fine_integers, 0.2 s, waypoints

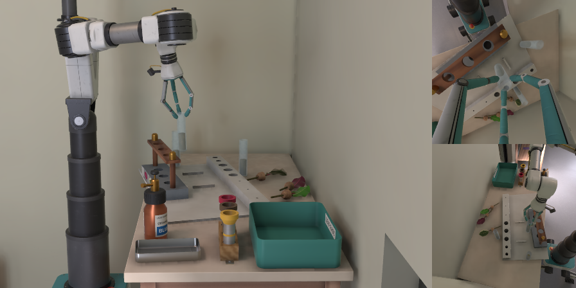R 361 14 260, 18 17 -97, 75 62 24, 29, tips 0 -19 199, 18 11 200, -19 11 199. Base. Camera 442 -2296 705, 2 97 -24, 100 -2 0
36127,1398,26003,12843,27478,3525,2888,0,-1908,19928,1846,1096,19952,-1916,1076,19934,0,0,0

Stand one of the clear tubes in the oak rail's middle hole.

33050,-3262,28968,11941,27967,3314,1365,0,-1023,19670,680,365,19575,-822,523,19586,-4,14,-1
